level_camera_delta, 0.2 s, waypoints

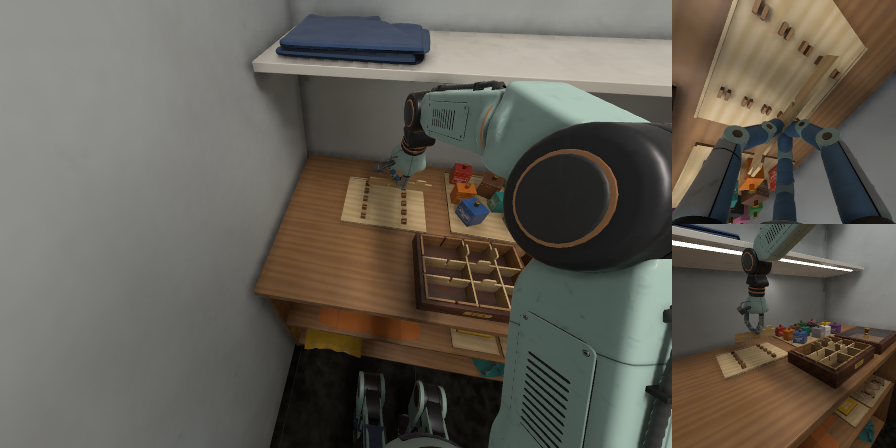R 192 446 525, 5 95 30, 12 -30 95, 0, tips 0 -9 146, 4 5 145, -6 5 145. Base. Camera 565, 0 78 62, 100 0 0

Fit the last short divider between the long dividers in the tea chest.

R519501448485492500522t500523485i475484478m523485480 B500500500
